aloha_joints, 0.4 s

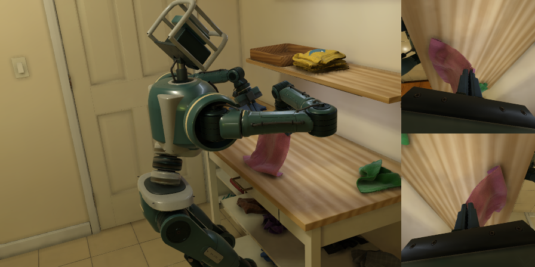R joints 90 35 -86 119 76 -73 -7, 425 -23 957, 29 33 -90, -95 0 -31, 3. L joints 73 71 -67 125 90 -70 -42, 420 214 958, 28 -38 -88, 95 -2 31, 3. Torso joints 347. Base. Camera -376 -1358 1524, 30 89 -33, 93 -35 -9
[1.282, 1.241, -1.176, 2.179, 1.567, -1.230, -0.731, 0.03, 1.571, 0.603, -1.498, 2.078, 1.335, -1.267, -0.118, 0.03, 0.347, 0.000, 0.000, 0.000]

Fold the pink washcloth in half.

[1.243, 1.178, -1.198, 2.077, 1.491, -1.175, -0.784, 0.03, 1.526, 0.590, -1.524, 1.983, 1.268, -1.209, -0.197, 0.01, 0.347, 0.000, 0.000, 0.000]
